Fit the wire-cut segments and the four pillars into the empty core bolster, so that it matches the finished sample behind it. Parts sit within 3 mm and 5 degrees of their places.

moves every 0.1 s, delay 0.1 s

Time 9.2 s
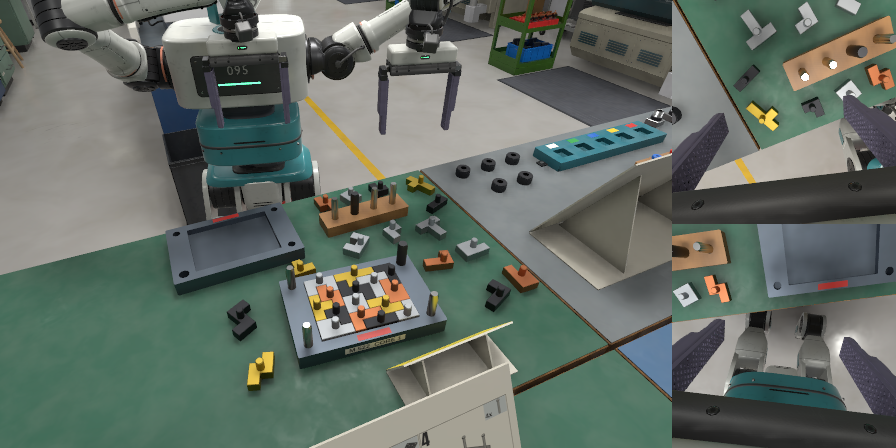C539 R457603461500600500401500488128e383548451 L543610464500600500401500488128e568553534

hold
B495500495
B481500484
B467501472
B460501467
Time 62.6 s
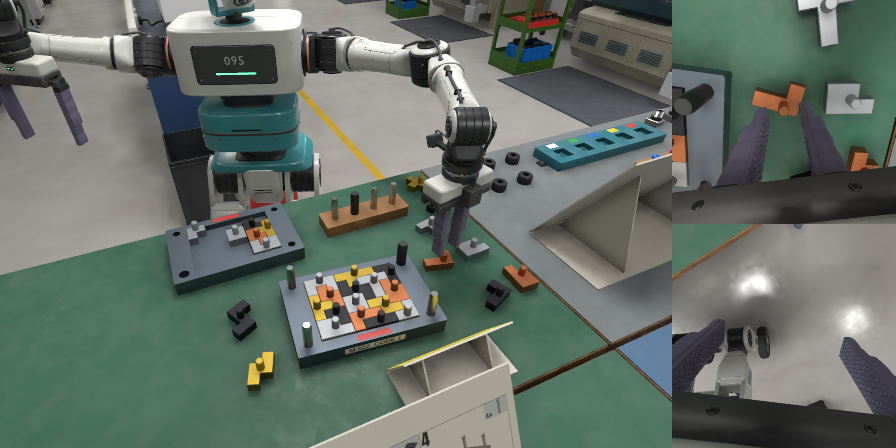C539 R346611462500600500403500525128e306575516 L555650411500600500584500554034e552582486

L500514499
L500518499
L500515500
L500509500500500500466
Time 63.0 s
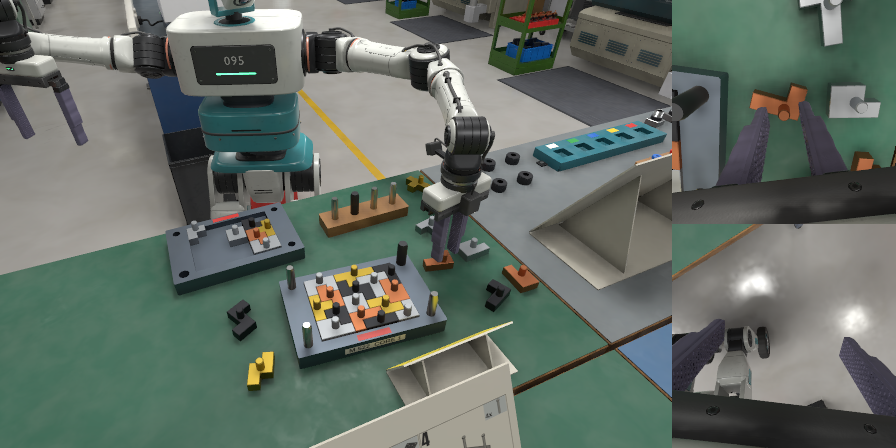C539 R346611462500600500403499525128e306575516 L555655411500600500584500554034e552584486

hold
hold
L500500500
hold
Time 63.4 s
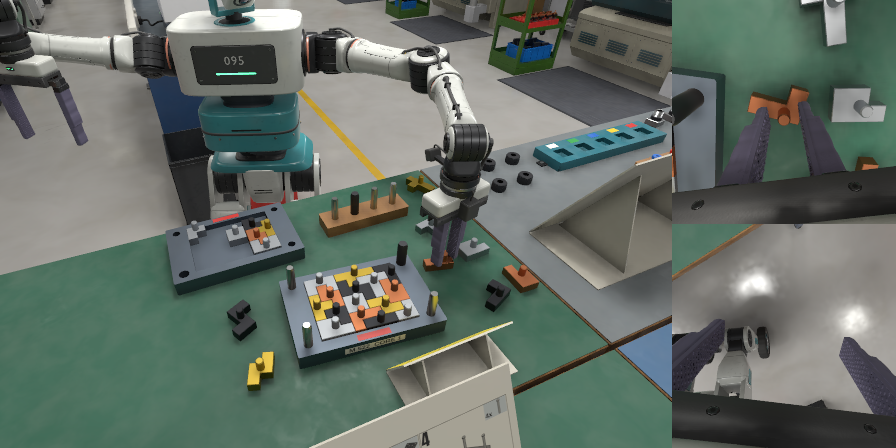C539 R346611462500600500403499525128e306575516 L555657411500600500584500554013e552585485

hold
L500495500
L500486500
L500476500
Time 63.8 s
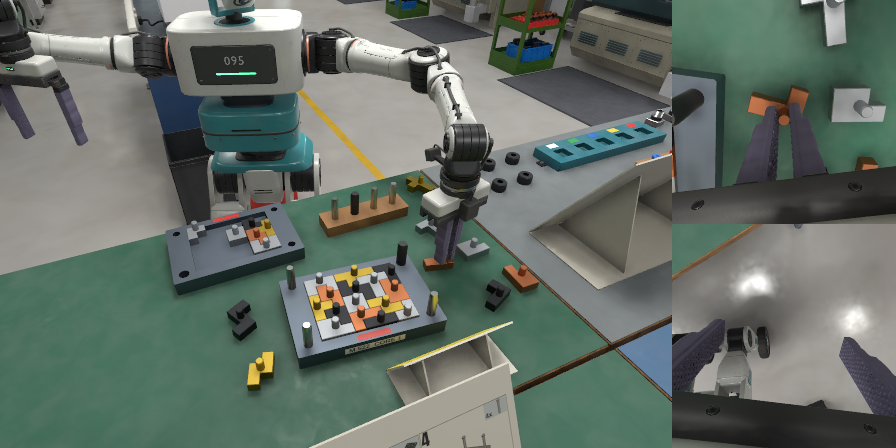C539 R346611462500600500403499525128e306575516 L555656411500600500584500554013e552585485

L500469500
L500468500e497485500
L499469500e496484500
L497471501e496486500
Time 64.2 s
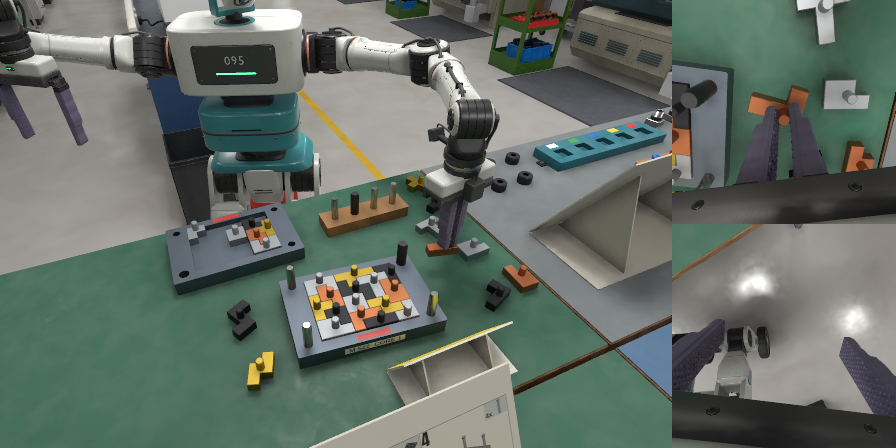C539 R347611462500600500403499525128e306575516 L555643411500600500584500554013e551578486

L493473502
L480478504500499500500
L460485509500497500500
L446490513500496500500
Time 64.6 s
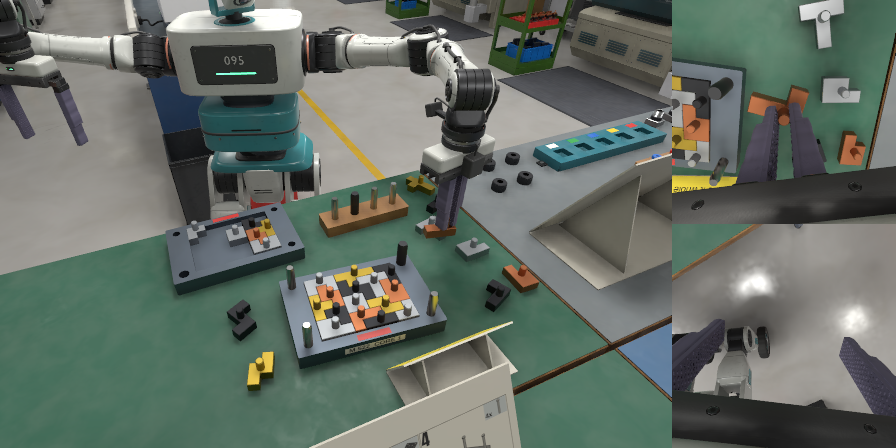C539 R347611462500600500403499525128e306575516 L549633412500600500584500555013e552574487

L440494515500496501500e501492503
L438497514500496501500e495491498
L437499515501496501500e491493494
L437500515501496501500e488494491
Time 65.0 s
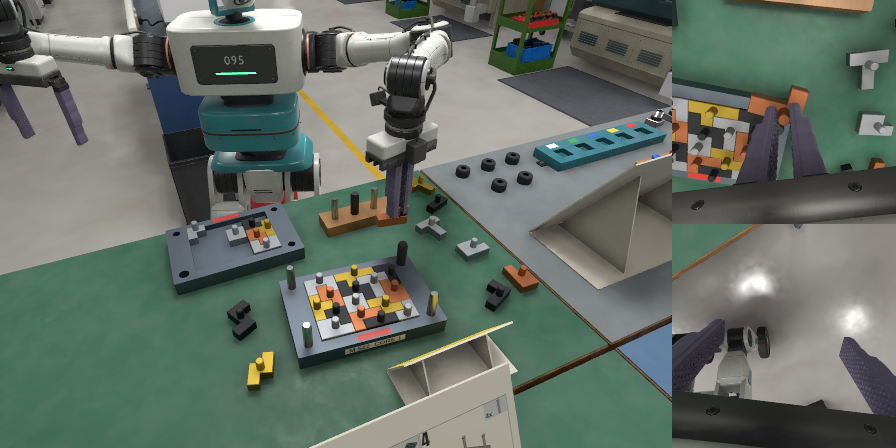C539 R347611462500600500403499525128e306575516 L526631417501600499581500559013e552571488

L437501514500496501500e485495488
L437502515500496500500e481495486
L438503515500496500500e476495483
L438503514501496501500e473492484
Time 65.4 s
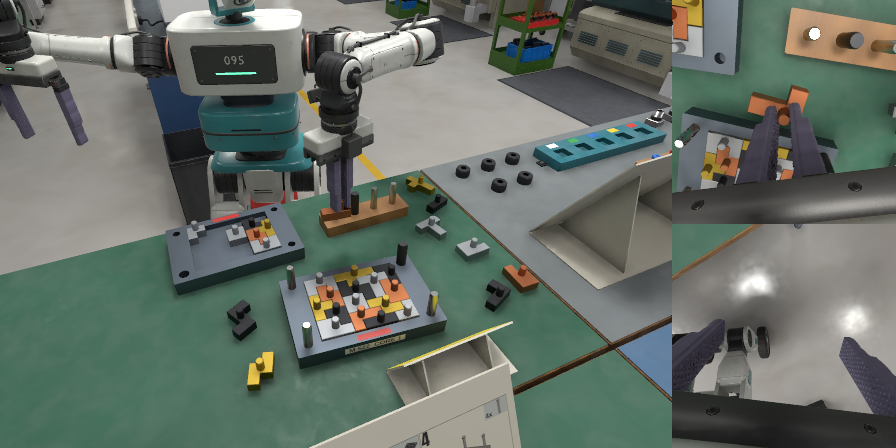C539 R347611462499600500403499525128e306575516 L498632424501600500577500564013e545569483

L438504514501496501500
L438505514500496500500
L438506515500497501500
L439507514500497501500e460497485
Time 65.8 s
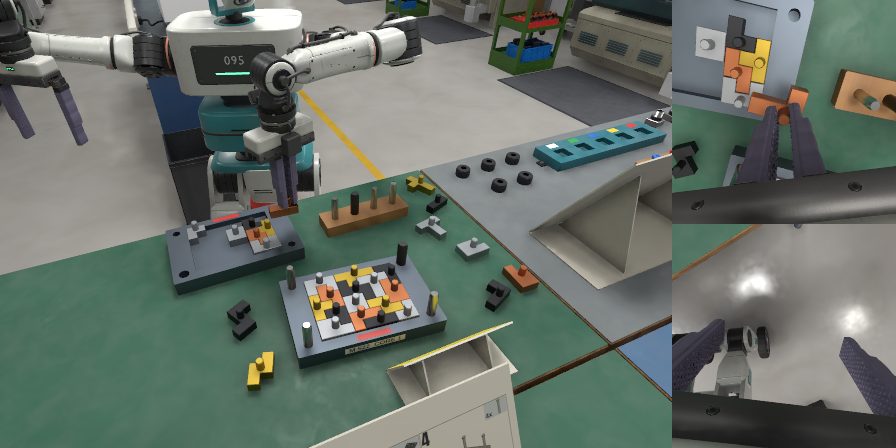C539 R346611462499600500403499525128e306575516 L467634431501600500572499569013e527567473

L441510514500496501500e458497487
L451512512499496500500e463501490
L466512508e474504493
L482509504500499501500e486504496
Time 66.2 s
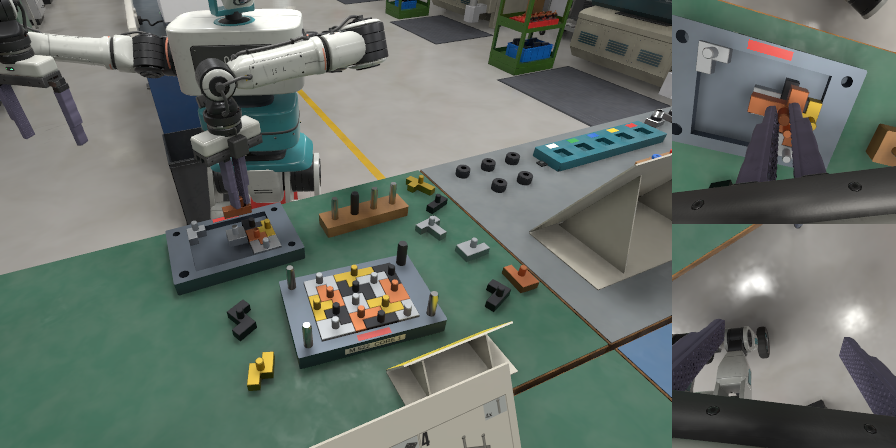C539 R346611462499600500403499525128e306575516 L446638436501600500569500572013e513566469

L493504501
hold
hold
hold
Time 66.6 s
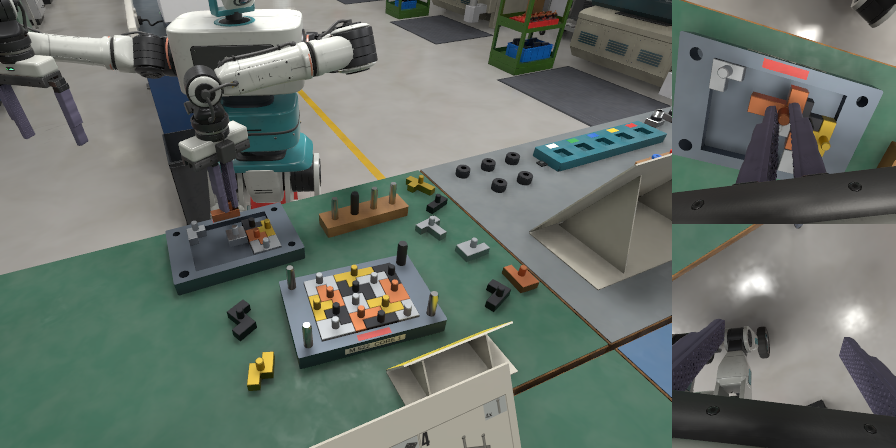C539 R346611462500600500403499525128e306575516 L441641437500600500568500573013e510567468

hold
L501509500
L500518499
L500517500
L500511500
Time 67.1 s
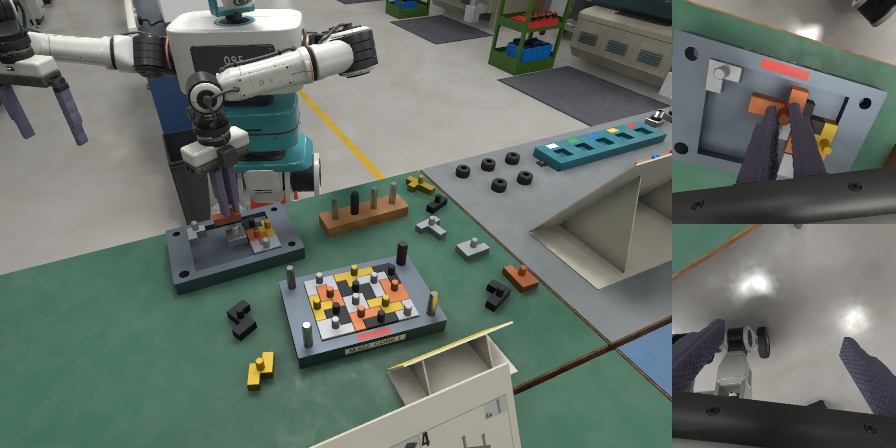C539 R346611462500600500403499525128e306575516 L441646437500600500568500573013e510570467

L500509500
L500509500
L500509501
L500509501
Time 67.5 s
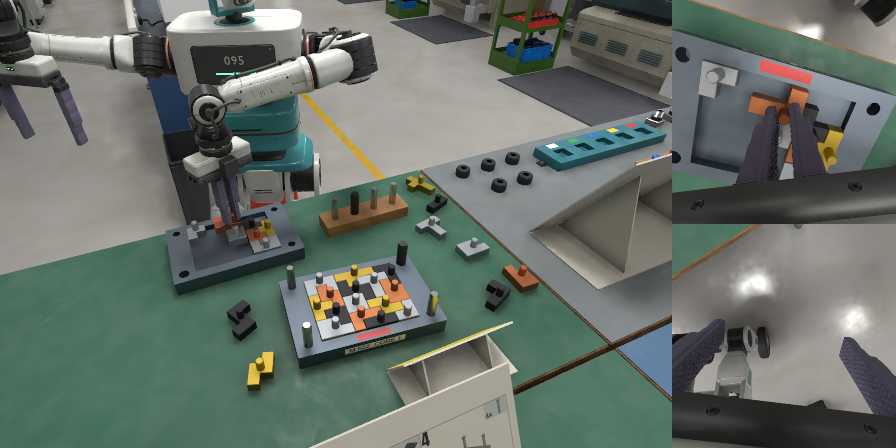C539 R346611462500600500403500525128e306575516 L441651437500600500568500573013e510573466

hold
L500501500
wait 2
L500501500500500500510
L500501500500500500509
hold
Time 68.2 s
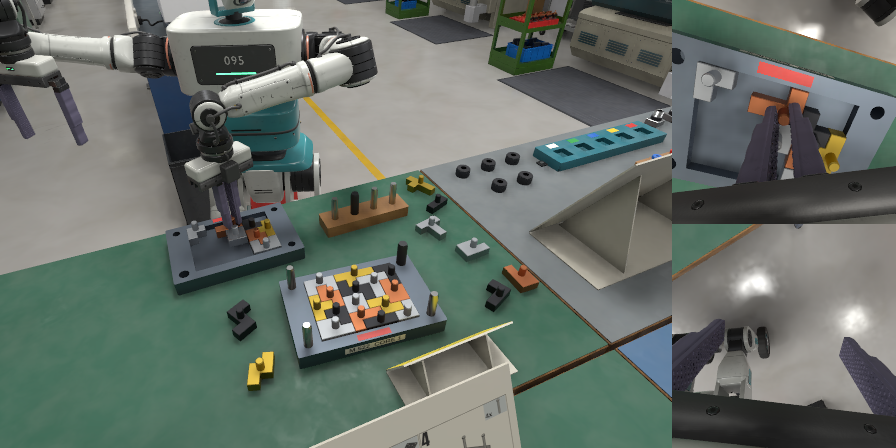C539 R346611462500600500403499525128e306575516 L441652437500600500568500573013e510573466

hold
hold
hold
L501495500e500495501
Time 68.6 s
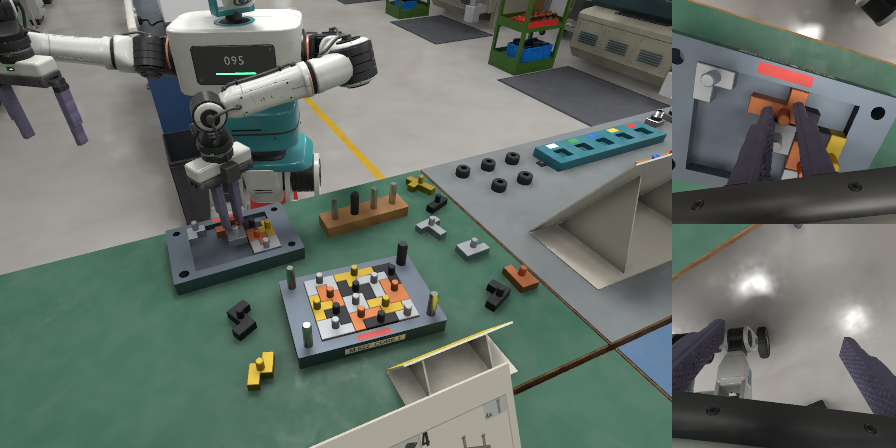C539 R346611462500600500403499525128e306575516 L441653437500600500568500573022e510574466

L500486500e499490502
L504478500500500500512e504488504
L511476501500501500500e511489505
L526478501500502500500e524490508
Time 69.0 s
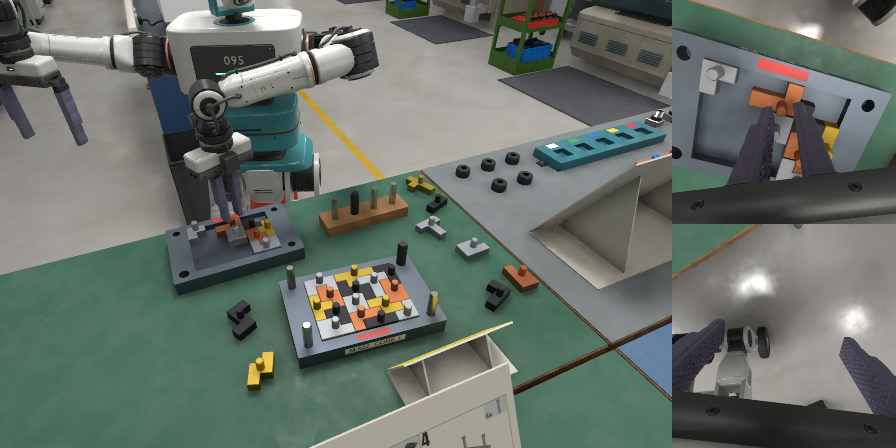C539 R346611462500600500403500525128e306575516 L443645437500600500569500573022e512569468

L544482501500504500500e538492512
L556487502501505500500e548496517
L560491502501505500500e550499521
L561494502500506500500e547502523
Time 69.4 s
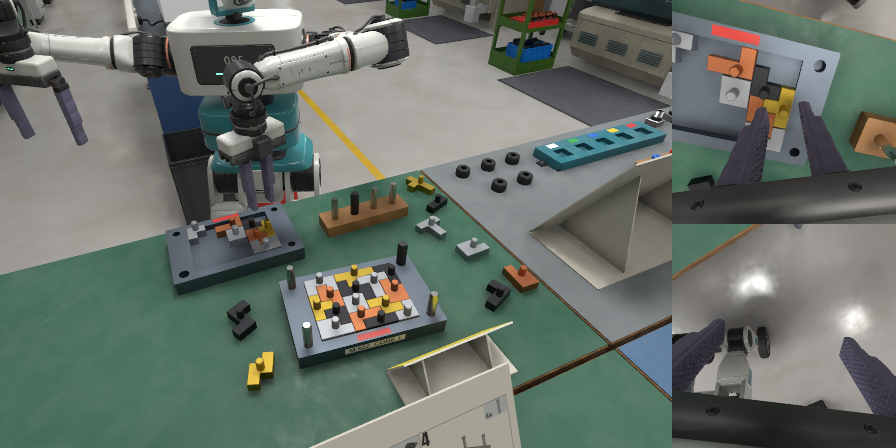C539 R347611462500600500403500525128e306575516 L462639438499600500573501569034e526567473

L562496502500506499500e545505526
L562497502501505499500e541507527
L561499502501505499500e538508529
L561500502500506499500e535509531
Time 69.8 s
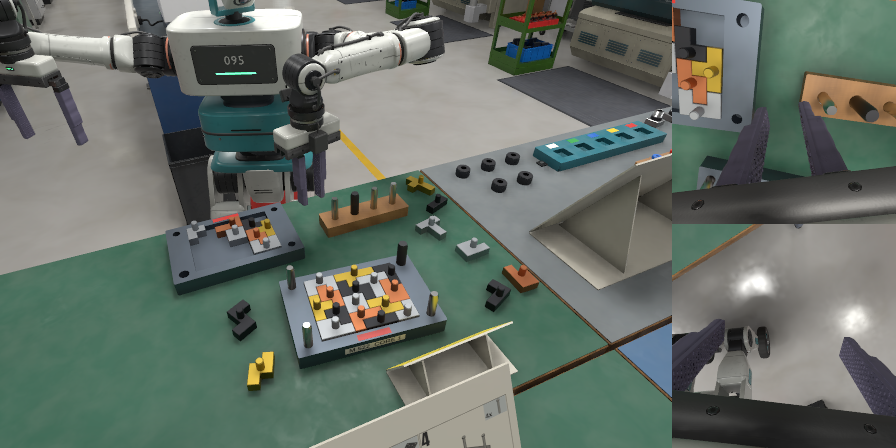C539 R346611462500600500403500525128e306575516 L493637439499600500579500561034e551570488

L562502502500506499500e531511531
L562503501500505499500e527512530
L561504501500505500500e523511529
L561506502500505500500
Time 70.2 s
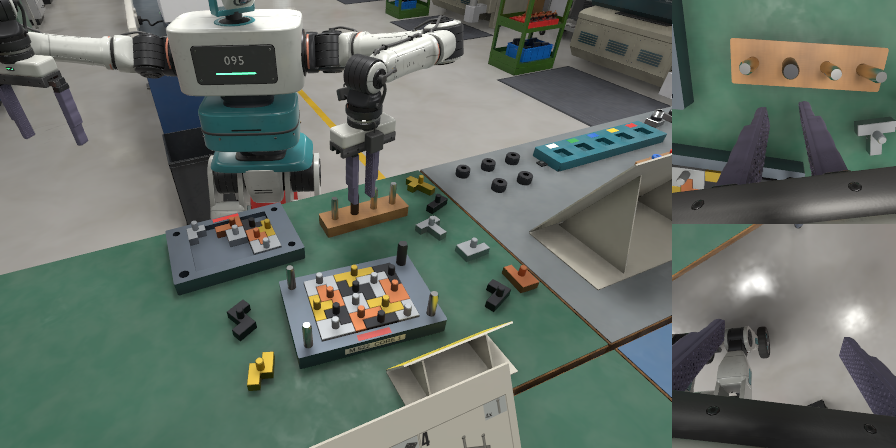C539 R346611462500600500403500525128e306575516 L520638440499600500584501554034e563575501

L561508502500505499500
L559513502501506499500
L556516502500505499500
L545519502500504499500
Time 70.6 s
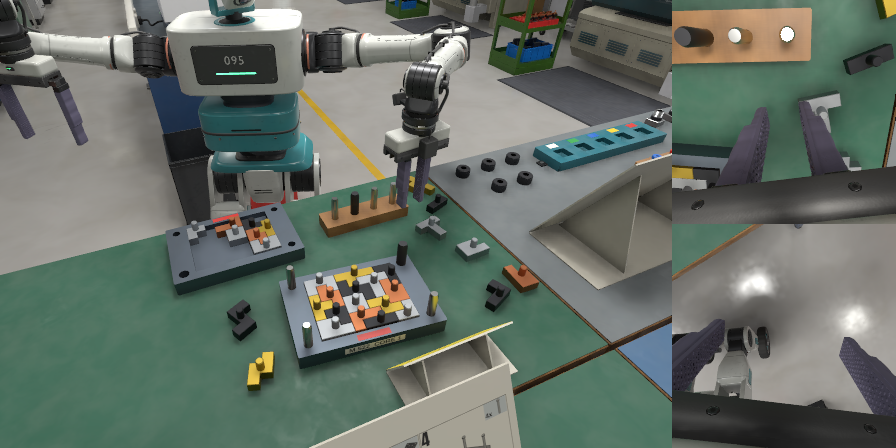C539 R346611462500600500403500525128e306575516 L546644440499600500588501548034e570581512

L529519501500503499500
L514515500
L505507499
hold
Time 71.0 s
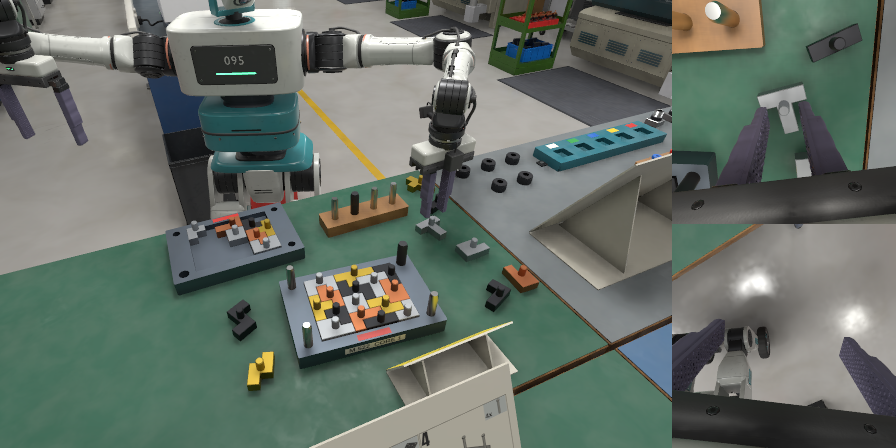C539 R346611462500600500403500525128e306575516 L554650441500600500589500545034e571584514

L499500500
hold
L499505500
L499513500e500500500
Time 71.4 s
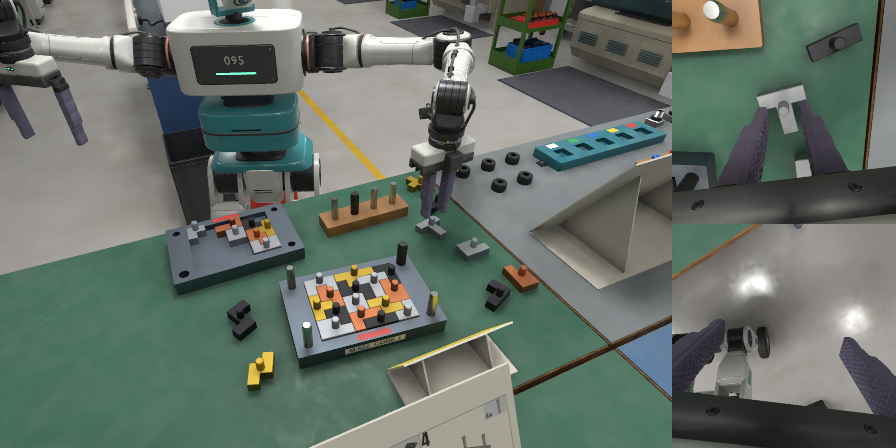C539 R346611462500600500403500525128e306575516 L554650441500600500589500545034e571584514

L499517500
L499514499
L500509500500500500466
L500504500
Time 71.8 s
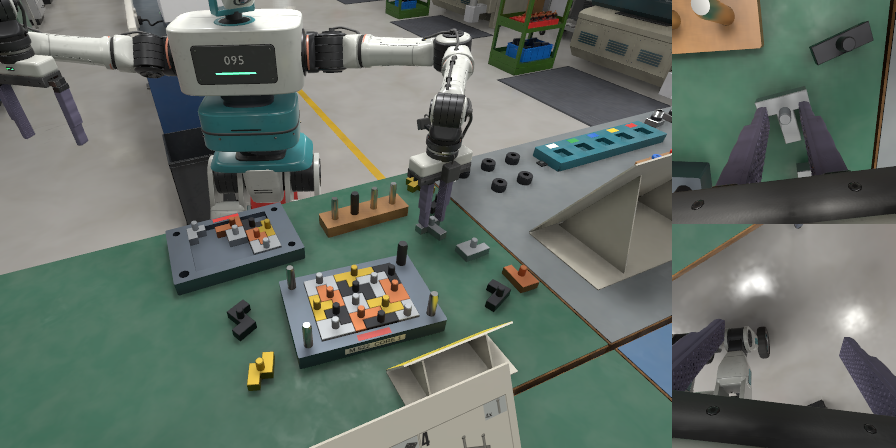C539 R346611462500600500403499525128e306575516 L554656441500600500589500545034e571584514

hold
hold
hold
hold
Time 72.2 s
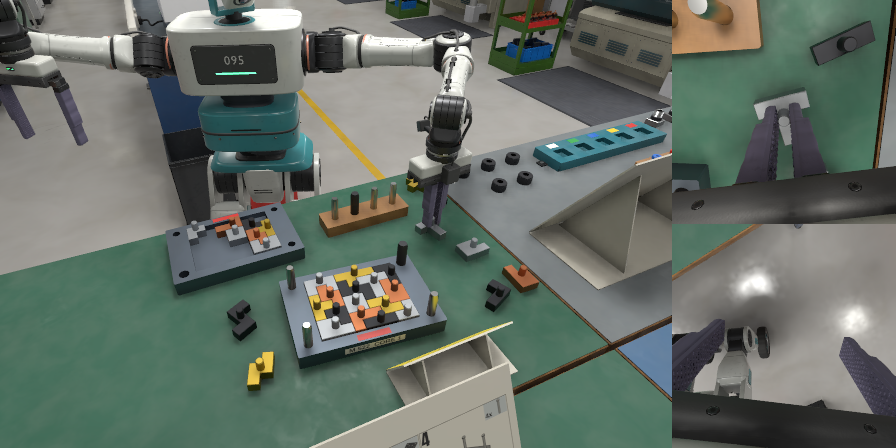C539 R346611462500600500403499525128e306575516 L554657441500600500589500545013e571584514

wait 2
L498495499500498500500
L493487498500495500500
L481481496499487500500
L465479493500476500500
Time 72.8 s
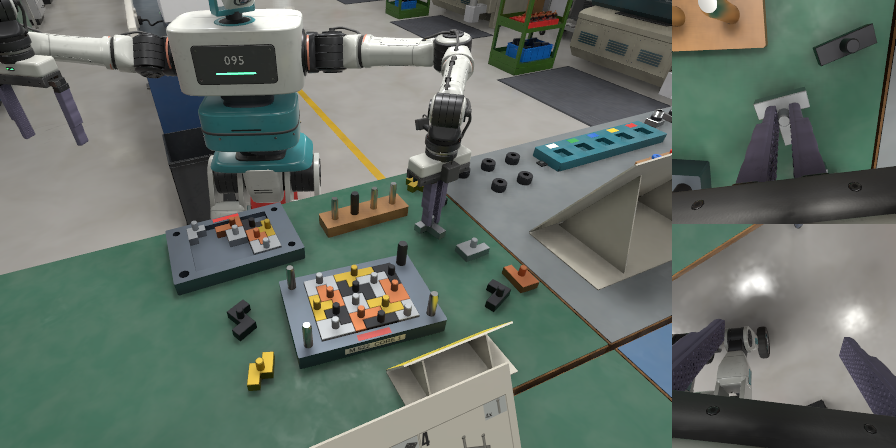C539 R347611462500600500403499525128e306575516 L552654440500600500586500551013e570583512

L454481490500468500500e488487477
L449484489500464500500e485486474
L449487490500463500500e483486474
L449488490500463500500e481488473
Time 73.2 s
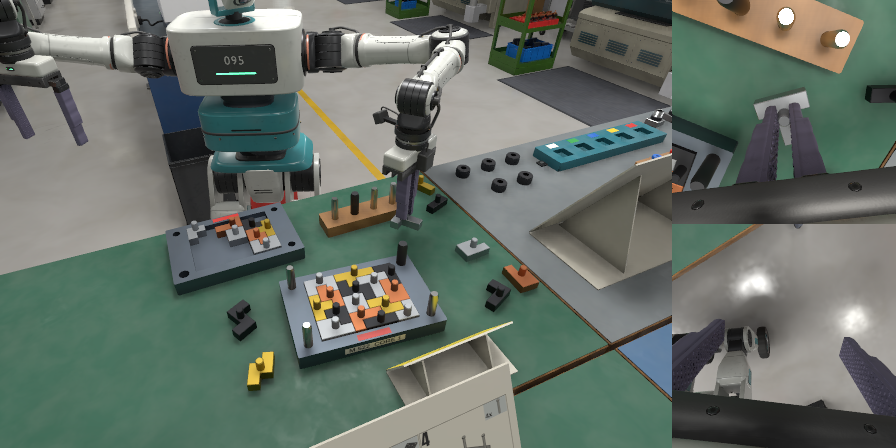C539 R346611462499600500403499525128e306575516 L532646436500600500552500585013e564578502

L449489490500462500500e479486474
L449490489500462501500
L449490489499463501500
L449491489499463500500
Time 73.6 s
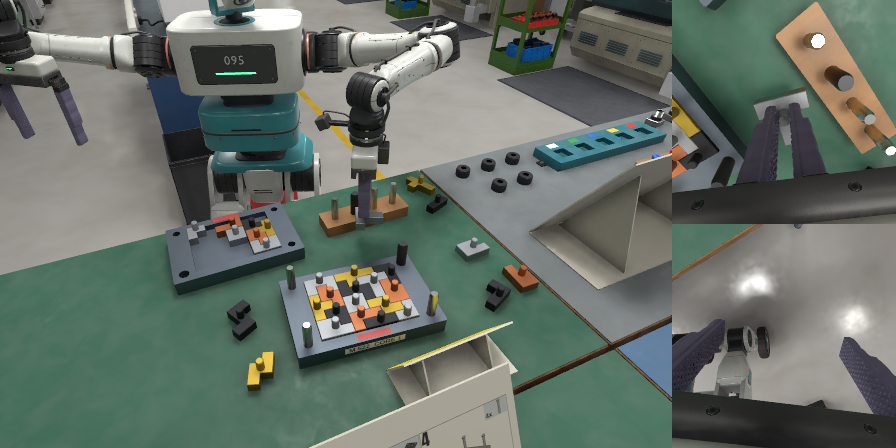C539 R346611462499600500403499525128e306575516 L512643432500600500505500600013e556573492

L449491489500463500500e467488474
L449492490500463501500e464488475
L449493490499463500500e463488478
L449493489499463500500e460489480
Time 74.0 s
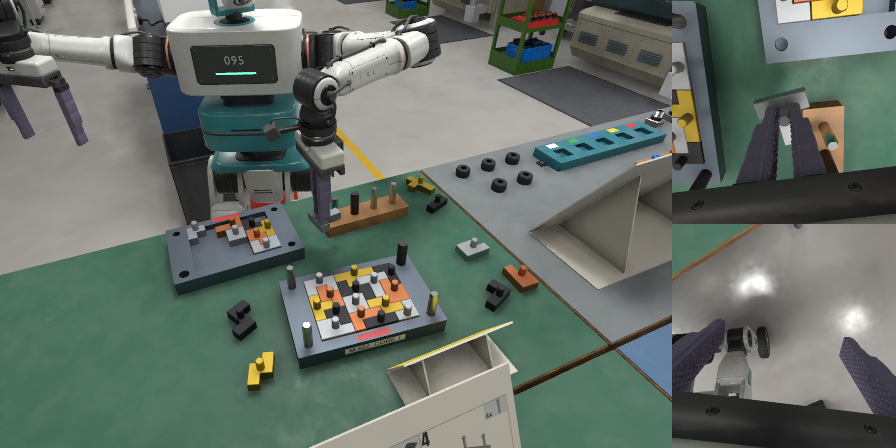C539 R346611462499600500403499525128e306575516 L487639427500600500446500584013e538567478

L449494489500462500500e458492482
L450495490500462500500e456494484
L450496490499463500500e455495486
L449497489499463501500e453497489
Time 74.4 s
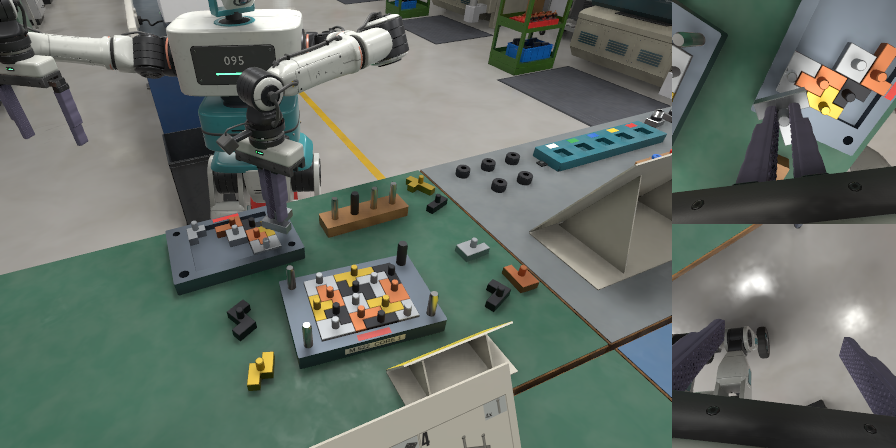C539 R346611462499600500403499525128e306575516 L464637422501600501409500541013e517564471

L449500490499464501500e451500491
L451503490500465500500e450505494
L459506491500470500500e456507497
L471510494499478500500
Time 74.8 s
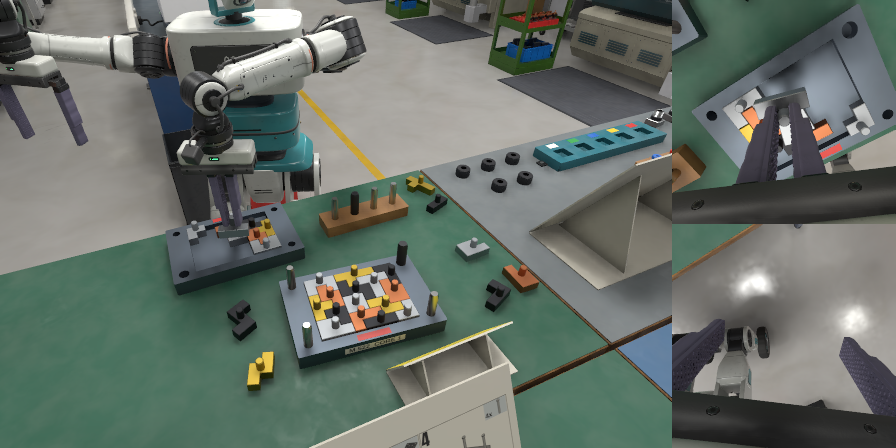C539 R346611462499600500403499525128e306575516 L442638418500600501401501489013e495566468

L484509496499487501500
hold
hold
hold
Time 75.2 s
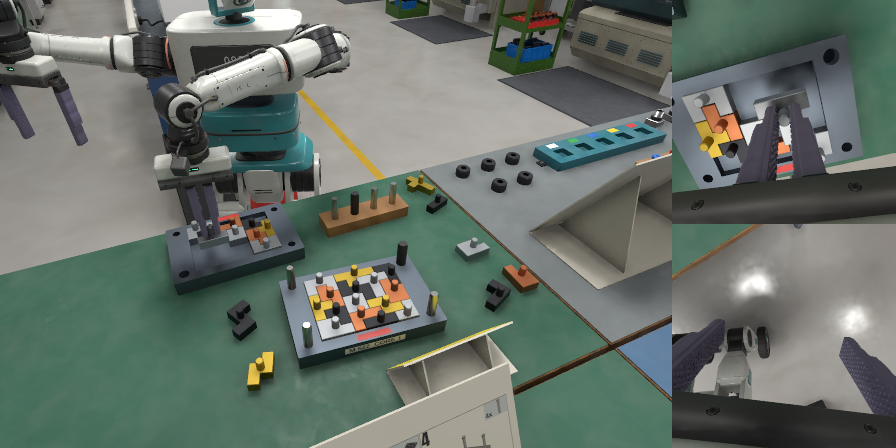C539 R346611462500600500403499525128e306575516 L436641416500600500404500473013e491568467

hold
L500509500
L500518499
L501518500
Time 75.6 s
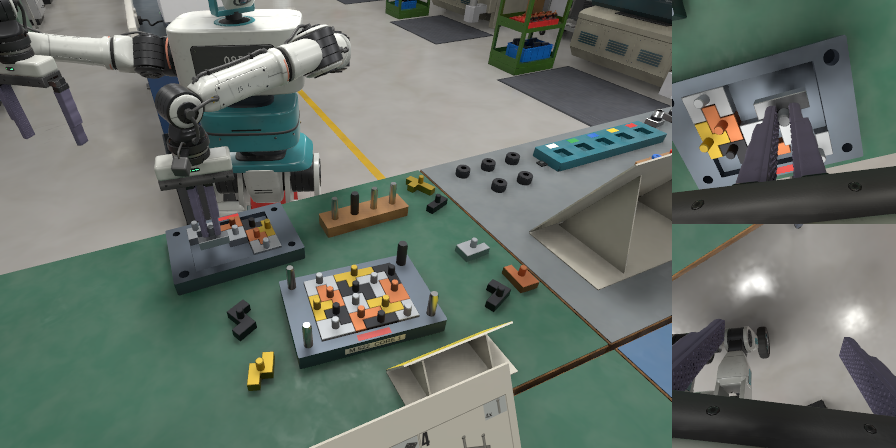C539 R346611462500600500403500525128e306575516 L436642416499600500404499473013e492569467

L500512500
L500509500
L500508500
L500509500
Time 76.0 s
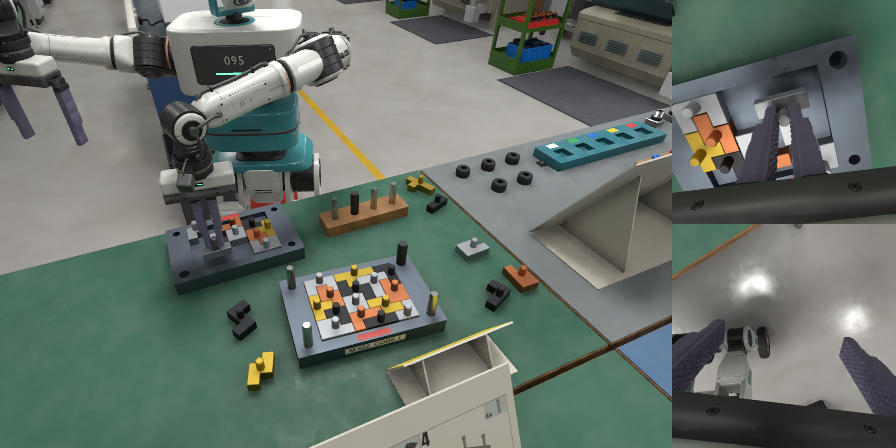C539 R346611462500600500403500525128e306575516 L436649416500600500404500473013e492573466

L500509500
hold
L500500500
hold
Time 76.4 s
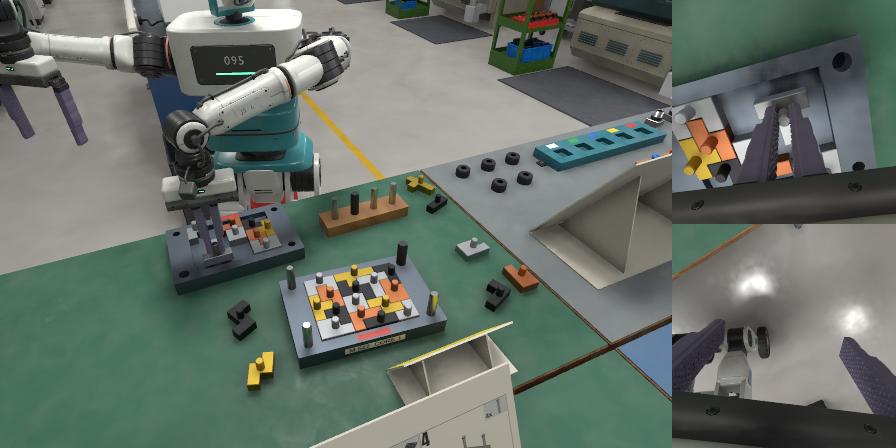C539 R346611462500600500403499525128e306575516 L436652416500600500404500473013e492574466

hold
L500501500500500500510
L500501500500500500509
hold
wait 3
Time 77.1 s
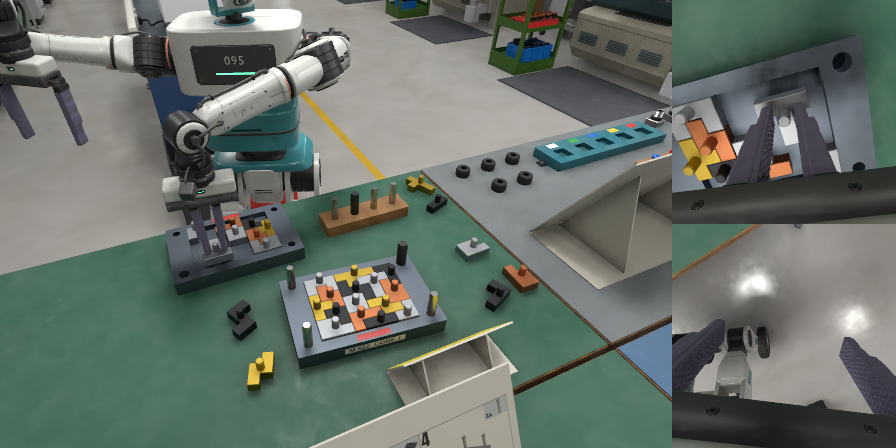C539 R346611462500600500403499525128e306575516 L436653416500600500404500473022e492574466

L500495500
L500486500
L503480502500500500512
L509478506e511482504
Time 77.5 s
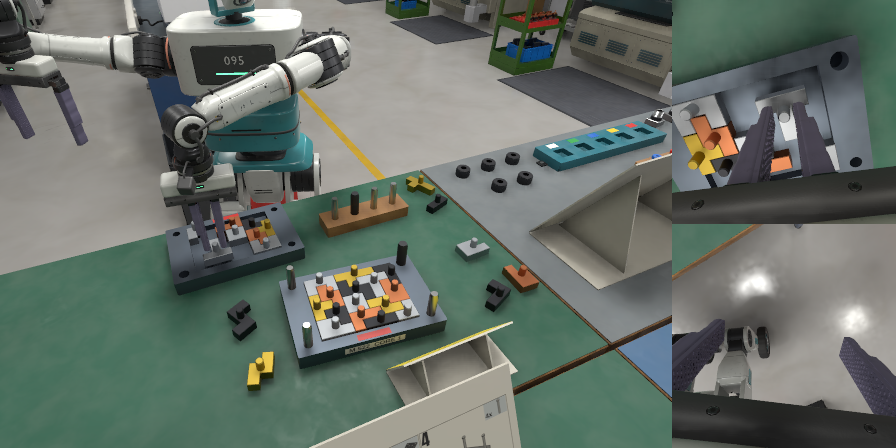C539 R346611462500600500403500525128e306575516 L436649416500600500404500473022e492573466

L521479512500499500500
L537483520
L547487527500498500500
L551490529501498500500e556482517
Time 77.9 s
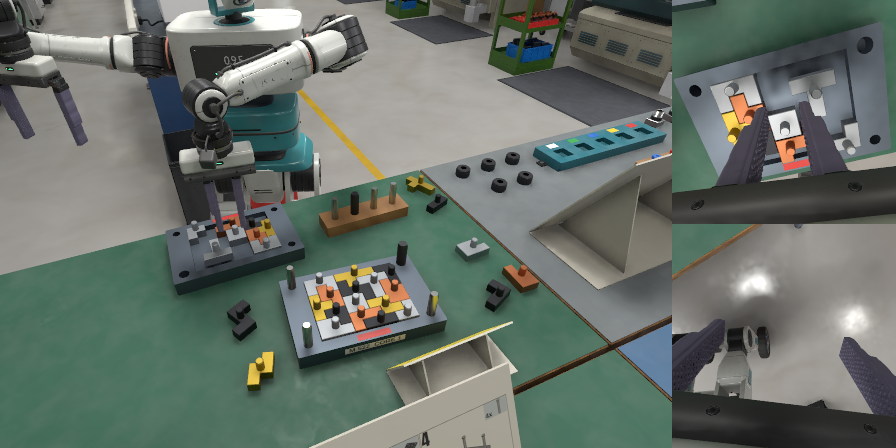C539 R346611462500600500403500525128e306575516 L451640424499600499404499471034e511563470

L552493530501498499500e554485522
L553496531501498499500e553491525
L553497531501497500500e552496528
L553498530e550500531
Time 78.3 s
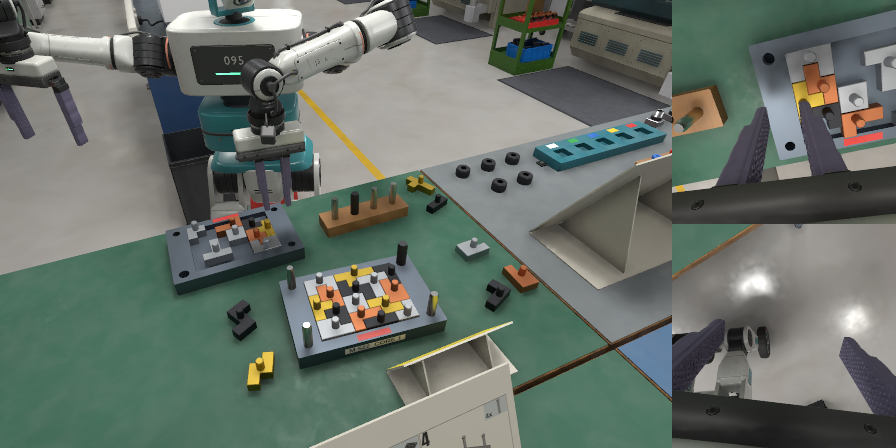C539 R346611462500600500403500525128e306575516 L474637438499600499405499468034e535558481

L554499530501498499500e548504534
L554500531501497499500e545507537
L553501531e543511541
L553501530501498499500
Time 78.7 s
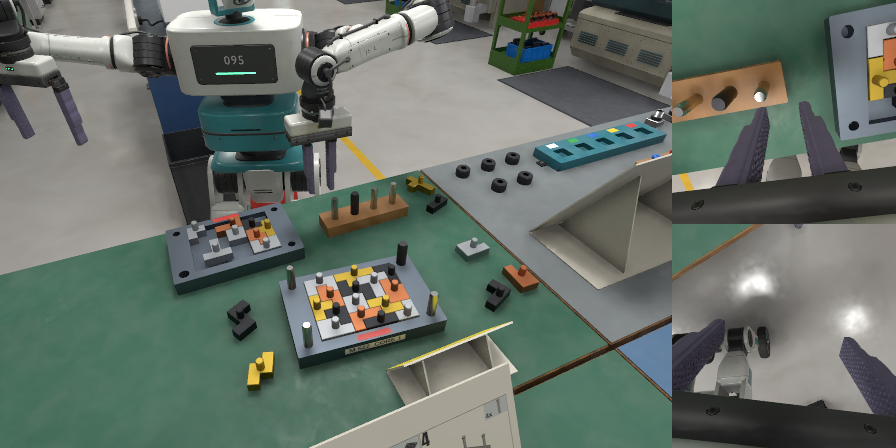C539 R346611462500600500403500525128e306575516 L497637451499600499406499465034e556561498

L554502530501498499500
L554503530501498499500
L554505530501497499500
L554506530501497499500
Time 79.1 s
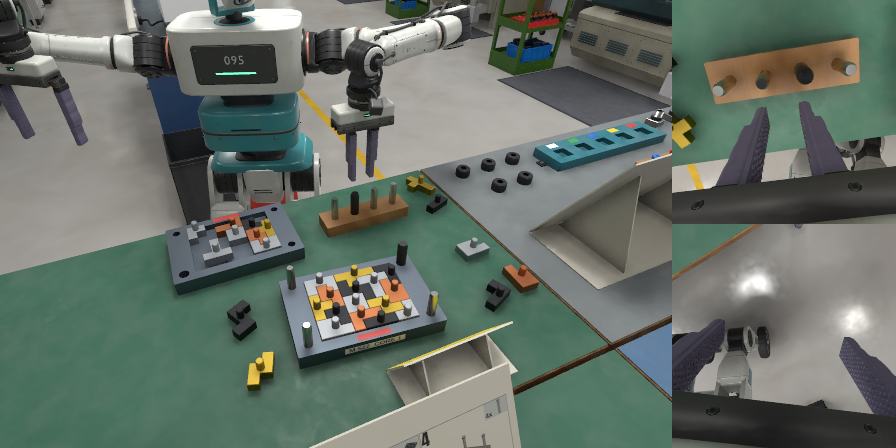C539 R346611462500600500403500525128e306575516 L517638462499600499407499463034e568570514

L553507530501498499500
L553509530501498499500
L552512529501498499500
L550515528501498499500
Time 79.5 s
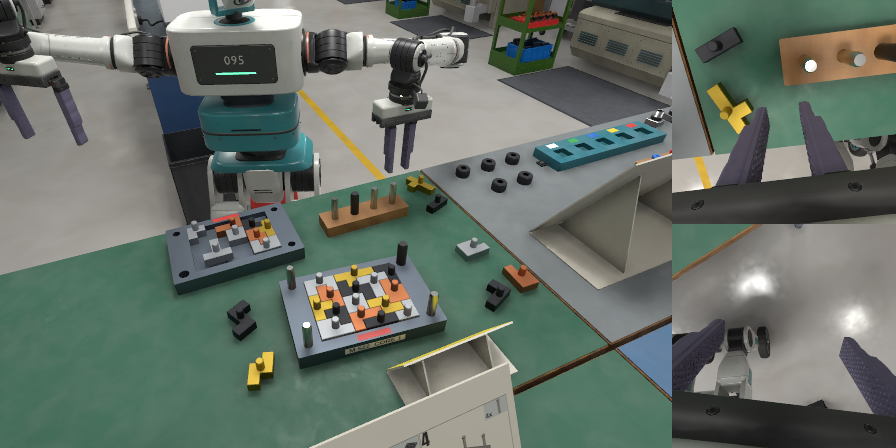C539 R346611462500600500403500525128e306575516 L542642477498600499409498459034e576595542

L541517523501498498500e495526534
L527519515e496510525
L515515508e498500515
L506507503e499499505
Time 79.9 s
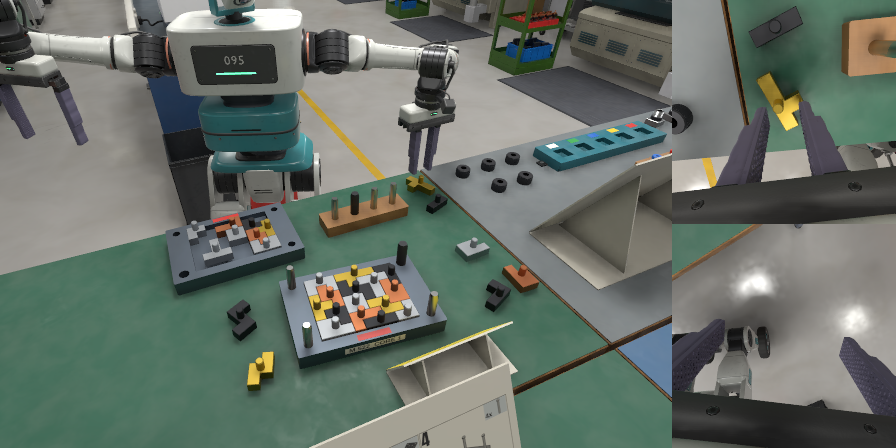C539 R346611462500600500403500525128e306575516 L555649484500600499409499458034e574602554

L502501501
hold
hold
L500510500501499500500
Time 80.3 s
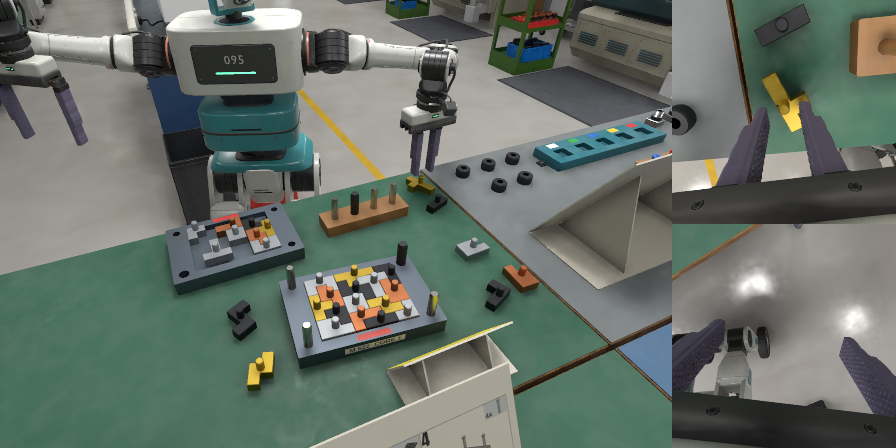C539 R346611462500600500403499525128e306575516 L555650484500600500409500458034e574602554

L501519500
L501518500
L500512500500500500466
L500506500
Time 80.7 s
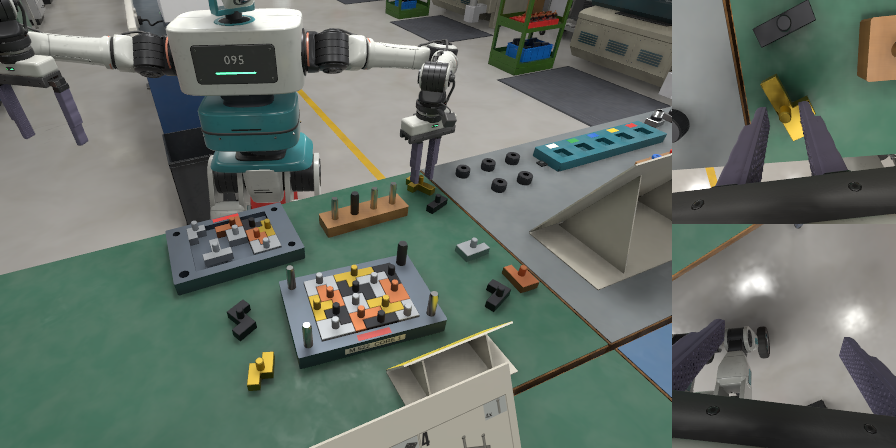C539 R346611462500600500403499525128e306575516 L555657484500600501410500457034e574602555

hold
hold
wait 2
L500498500
L500490500
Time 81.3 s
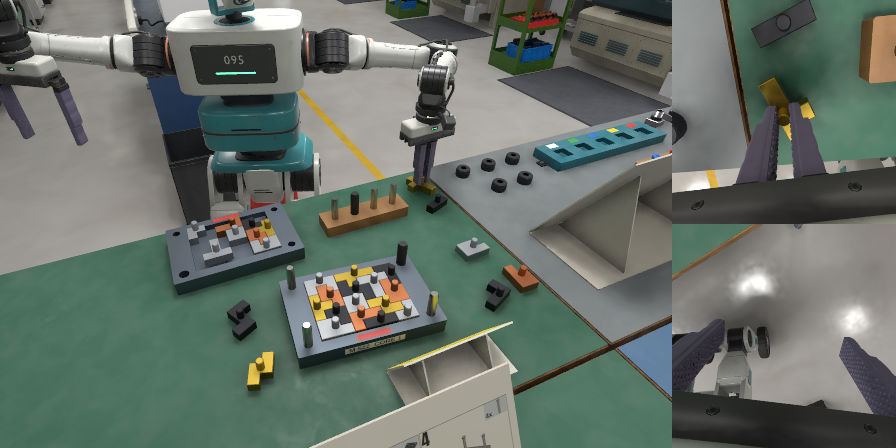C539 R346611462500600500403499525128e306575516 L555657484500600501410500457013e574602555

L500479500499500500500
L499472499
L499469499500501500500e502498490
L497469498500502500500
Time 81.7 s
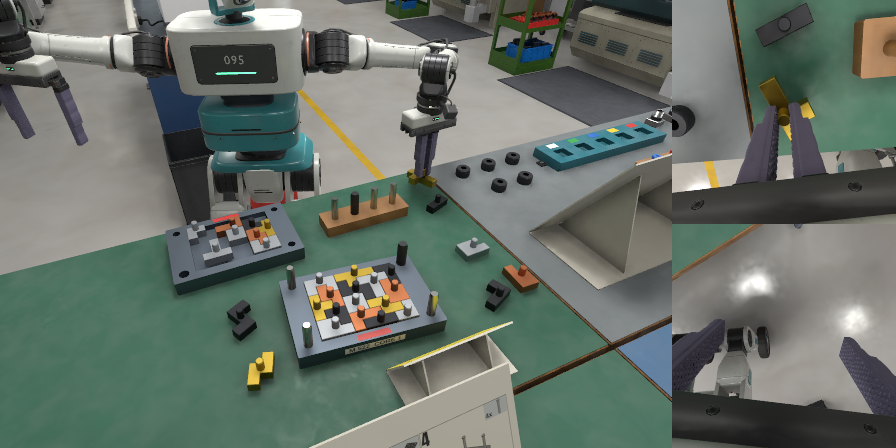C539 R346611462500600500403499525128e306575516 L555648484500600500410500457013e575601553

L492471495500504500500
L478473486500511500500
L463475475500519500500
L453481468500524500500
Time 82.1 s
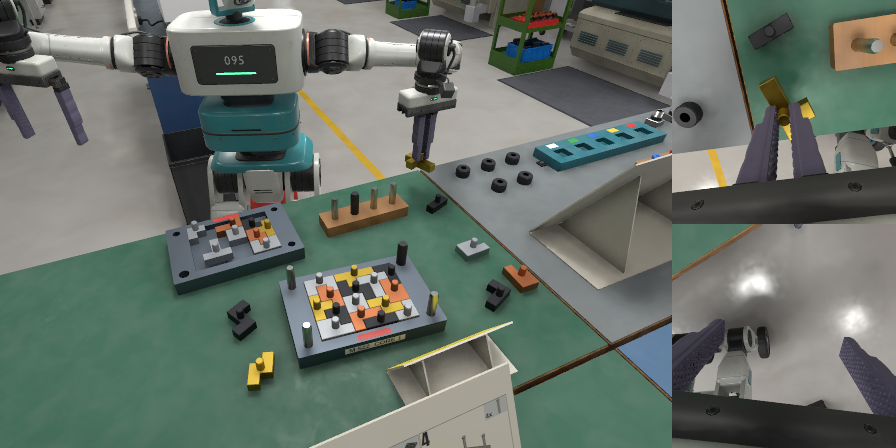C539 R347611462499600500403499525128e306575516 L548636480500600500405500469013e576593542

L448487465500527500500
L446492465500528501500
L446495465499528501500e482465448
L446497464499528501500e476467448
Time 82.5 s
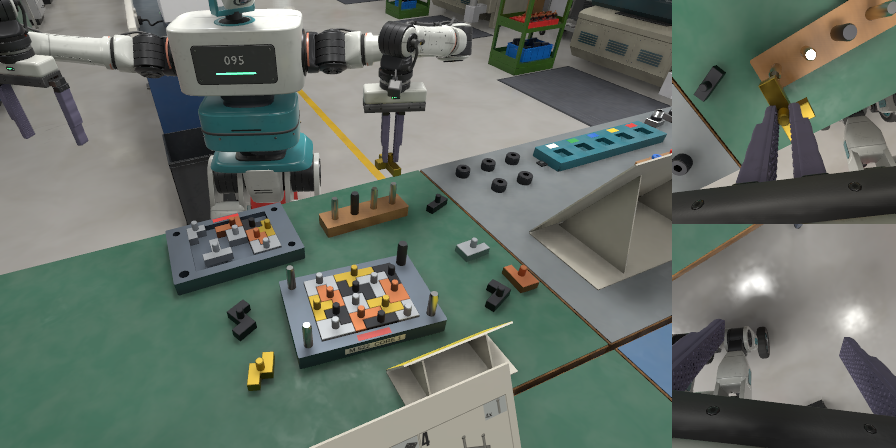C539 R347611462499600500403499525128e306575516 L529631467501600501400501504013e573581524

L446498463499528501500e471473448
L445500463499528501500e466480449
L445501464499528501500e461485451
L446502464499528500500
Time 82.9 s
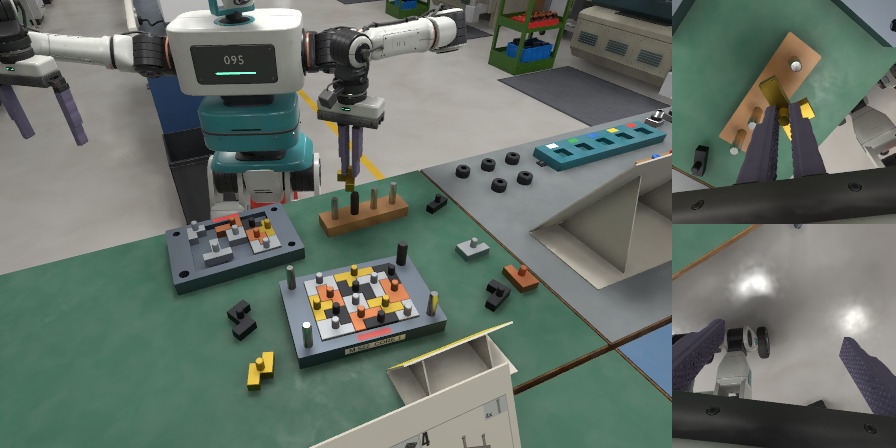C539 R346611462499600500403499525128e306575516 L505630451500600501411500545013e561568500

L446503463499528501500
L446504463499528501500
L446505463499528501500e448501464
L446507463499528500500e444504468
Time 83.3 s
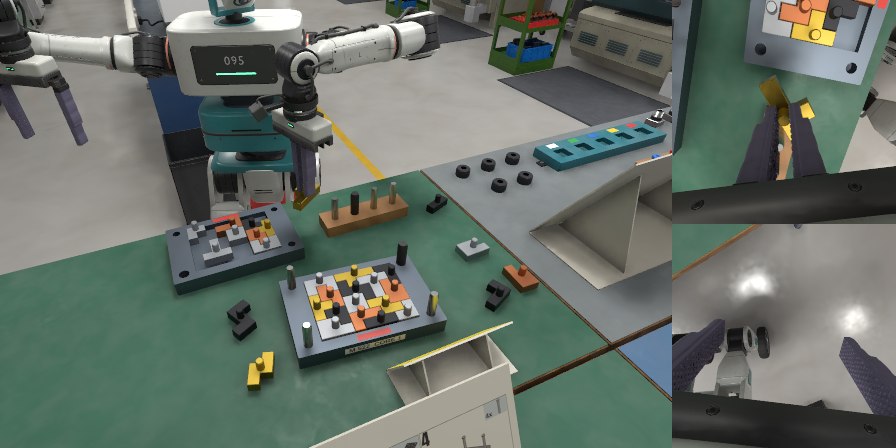C539 R347611462499600500403499525128e306575516 L478632434500600501441499581013e534566477

L447508463499528500500e443509473
L449510464499527501500e442513478
L453512466498525501500e442514483
L464513474498520500500e454514490
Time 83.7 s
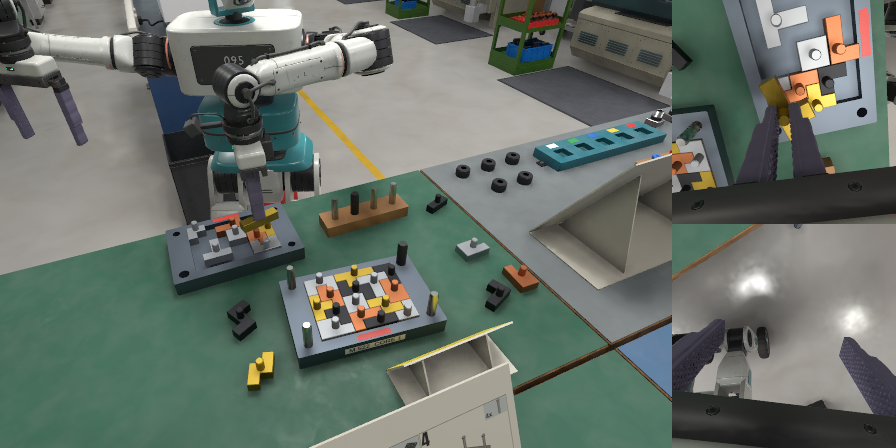C539 R346611462499600500403499525128e306575516 L457636420500600502474498597013e514570468

L478512483499513500500e469511495
L491507490
L499502495499501500500
hold
